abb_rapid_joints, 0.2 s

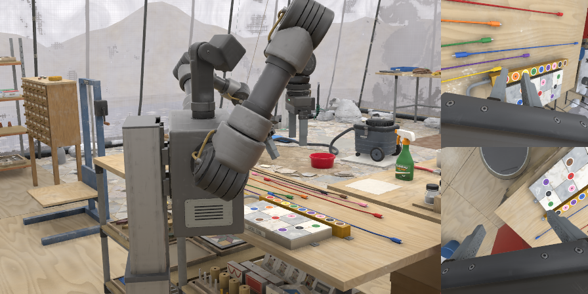R joints 150 1 -97 110 -56 53 -147, 315 28 372, 0 0 -100, 0 100 0, 110. L joints 16 122 -45 108 -23 37 -52, 366 585 190, 39 -37 -84, 15 -88 46, 24. Torso joints 731. Base. Camera -41 -1379 659, 10 97 -21, 99 -10 -2
T_ROB_R: MoveAbsJ [149.8,0.6,-96.8,109.9,-55.7,52.7,-147.2], vmax, fine, tool0;
T_ROB_R: g_MoveTo 110.0;
T_ROB_L: MoveAbsJ [15.8,121.9,-45.2,107.7,-22.9,37.5,-51.8], vmax, fine, tool0;
T_ROB_L: g_MoveTo 24.4;
Set_torso [731.3];
Set_base [0.0,0.0,0.0];

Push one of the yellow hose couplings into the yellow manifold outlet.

T_ROB_R: MoveAbsJ [149.8,0.6,-96.8,109.8,-55.8,52.8,-147.2], vmax, fine, tool0;
T_ROB_L: MoveAbsJ [17.8,121.3,-51.5,108.9,-17.5,36.7,-67.0], vmax, fine, tool0;
